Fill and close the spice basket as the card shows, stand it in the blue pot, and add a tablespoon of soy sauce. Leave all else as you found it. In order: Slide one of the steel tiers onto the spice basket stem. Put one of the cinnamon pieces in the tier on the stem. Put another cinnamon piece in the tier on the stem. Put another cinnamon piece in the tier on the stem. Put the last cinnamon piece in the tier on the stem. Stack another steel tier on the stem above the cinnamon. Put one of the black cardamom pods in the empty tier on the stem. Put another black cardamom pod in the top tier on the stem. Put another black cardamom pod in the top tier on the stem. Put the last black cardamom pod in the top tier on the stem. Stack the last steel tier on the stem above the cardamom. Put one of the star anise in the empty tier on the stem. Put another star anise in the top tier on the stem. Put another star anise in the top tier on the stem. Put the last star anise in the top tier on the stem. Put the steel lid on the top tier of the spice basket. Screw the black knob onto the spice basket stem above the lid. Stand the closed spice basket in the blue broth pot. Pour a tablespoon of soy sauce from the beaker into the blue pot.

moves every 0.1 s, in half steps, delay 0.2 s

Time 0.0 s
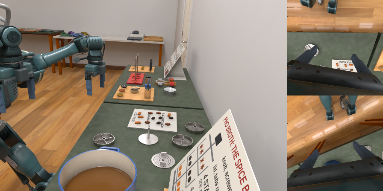C521 R400578415500600500529500596110e362536351 L447591492500600500530501595110e417548560

hold
R516512509
R540530524
R562548537
R574560545
R579562548
R581564549e562522556
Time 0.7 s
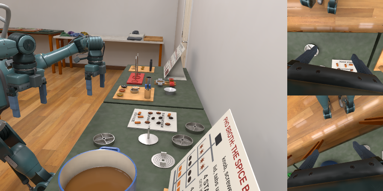C521 R411587422499600500529500596110e373539358 L447591492500600500530500595110e417548560

R581564549e559524560
R581564549e557530563
R581564549
R581564547
R581564547
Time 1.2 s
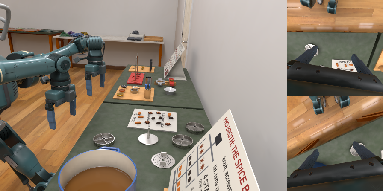C521 R433604435499600500529501596110e389547375 L447591492500600500530500595110e417548560

R583564549
R581564547
R576562546
R564552539
R547538528
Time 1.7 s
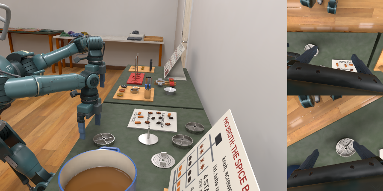C521 R455620447500600500529500596110e400560397 L447591492500600500530500595110e417548560

R528520516500502500500
R512508506
hold
hold
hold
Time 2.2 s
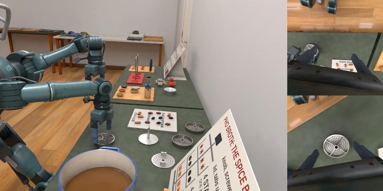C521 R462626452500600500529500596110e402566408 L447591492500600500530501595110e417548560

hold
R507516503
R511532504
R507534503
R502524502
R500512500
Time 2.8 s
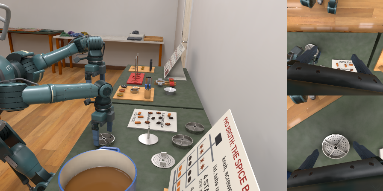C521 R463630452500600500529500596110e402569410 L447591492500600499530501595110e417548560

hold
hold
R500500500502498500471
R500502500
R500502500500500500500
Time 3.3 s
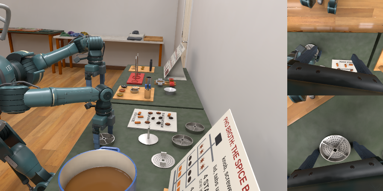C521 R463632452500600500529500596110e402570410 L447591492500600499530501595110e417548560

hold
hold
hold
R500500500500500500491
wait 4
R500472500
R497442497
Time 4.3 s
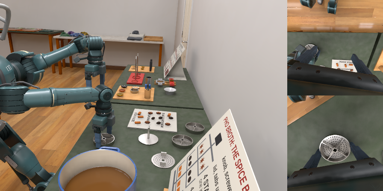C521 R463632452500600500529500596089e402570410 L447591492500600499530501595110e417548560

R486424483500502500500
R470426466500506500500
R455438447500510500500
R442456435500510500500e472450398
R439474432500510500500
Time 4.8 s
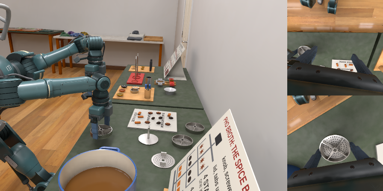C521 R459617447501600500532500595089e400559397 L447591492500600499530501595110e417548560

R440486434500510500500
R453494449500508502500
R470498466500506502500
R486500483
hold
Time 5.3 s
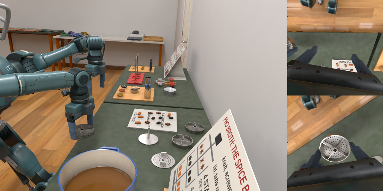C521 R444612431501600501539499592089e392552376 L447591492500600499530501595110e417548560

hold
hold
R500498500 L500496500
R500486500e500484502 L500486500e500486500
R500470500e500468502 L500472500e500472500
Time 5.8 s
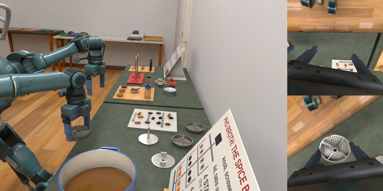C521 R443612430500600500540500592089e392552375 L447591492500600500530501595110e417548560

R498458502e500458502 L500460500e500460500
R498450500e500454502 L500450500e500456498
R500450500e500454502 L500450500e500456498
R502456500e500458500 L500456500e500458500
R500458500e500460500 L500458500e500458500
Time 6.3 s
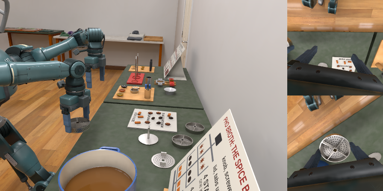C521 R443600430500600500540500592089e391541376 L447579492500600499530501595110e417537560

R500462500e500460500 L500462500e500460500
R500462500e500462500 L500462500e500462500
R500462500e500462500 L500464500e500462500
R500462500e500462500 L500462500e500462500
R500464500e500462500 L500462500e500462500
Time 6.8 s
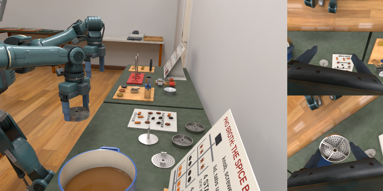C521 R443589430500600500540499592089e391531376 L447569492500600499530501595110e417527560

R500464500e500462500 L500464500e500462500
R500466500e502464500 L500468500e500464502
R500476500e502470500 L500476500e500468502
R500490500
hold
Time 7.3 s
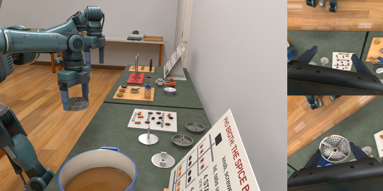C521 R443580430500600500540499592089e391521376 L447560492500600499530501595110e417517560

hold
hold
hold
B501500501
B506501508
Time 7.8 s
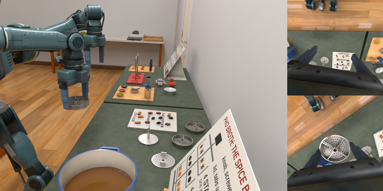C521 R443580430500600500540499592089e391521375 L447560492500600500530501595110e417516560

B514504520
B524507533
B534509546
B542511556
B547514565
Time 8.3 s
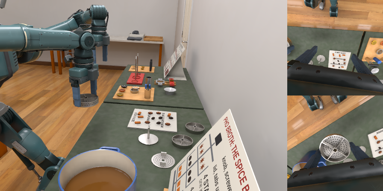C521 R455580440501600500532499595089e409521381 L454559503500600500521500598110e418516567

B551516571
B554517575
L500500502 B555517576
B554516575
B550515571
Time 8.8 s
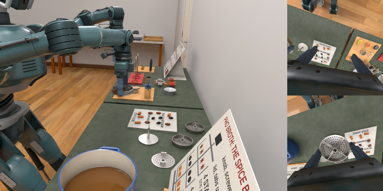C521 R487580476500600500506500600089e458521408 L469560536500600499494501600110e417516589

B546514565
B540512556
B533509545
B524507533
B515504521
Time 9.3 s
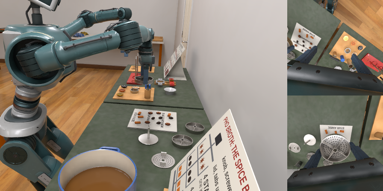C521 R505581514500600500483500599089e492521440 L474560568500600499472501596110e411516607

hold
hold
R501500494 B500500500
R503516477500492500500
R510534456500482500500
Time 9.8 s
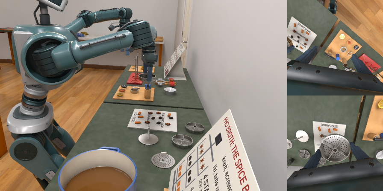C521 R507580519500600501479499598089e497521445 L474559572500600500468500595110e409516610

R515546435500476500500
R516552422500472500500
R517556418498472499500
R517556418498472499500
R517556418499470502500
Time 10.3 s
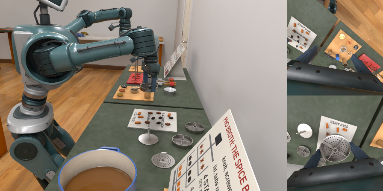C521 R511593503500600501458500591089e500527429 L474560573500600499468501595110e409516610

R517554420499470502500e493522430
R516552422498472499500
R513548427498474499500
R510538446500482500500
R507524464500488500500
